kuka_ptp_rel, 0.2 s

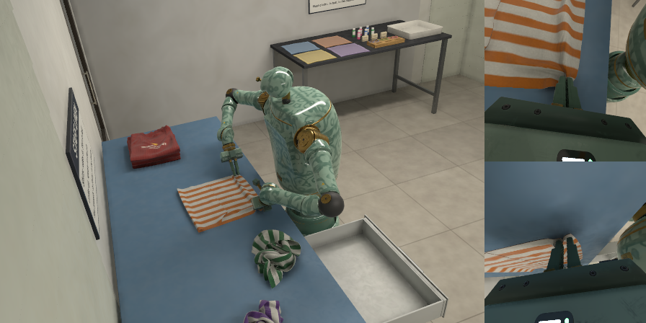R joints 81 73 -102 135 -105 43 -50, 330 -162 817, 0 64 -77, -100 0 0, 8. L joints 47 73 -67 138 -113 54 -52, 314 157 817, -1 -65 -76, -100 1 0, 2. Torso joints 248. Base. Camera 782 1626 1986, -23 -83 -51, -94 32 -9

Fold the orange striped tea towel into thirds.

R: PTP_REL {A1 0.14, A2 -0.18, A3 0.13, A4 -0.03, A5 0.03, A6 0.18, A7 0.16}
R: GRIP(4.4)
L: PTP_REL {A1 -0.06, A2 -0.17, A3 -0.05, A4 -0.20, A5 -0.06, A6 -0.02, A7 -0.07}
L: GRIP(0.0)
